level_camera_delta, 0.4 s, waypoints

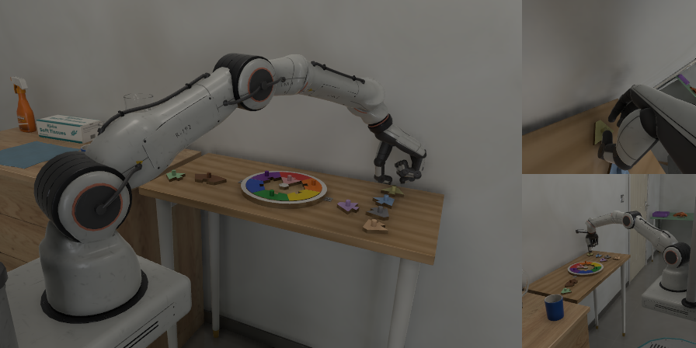R 403 439 1113, 0 100 -1, 99 0 14, 10, tips 24 44 154, 25 90 157, 9 62 105, -14 57 93, -30 56 85. Base. Camera 469, 1 35 94, 100 -2 0

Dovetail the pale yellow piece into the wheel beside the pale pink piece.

R499512501500500500499t500500500i500499500m500500500r500500500l500500499 B500500500
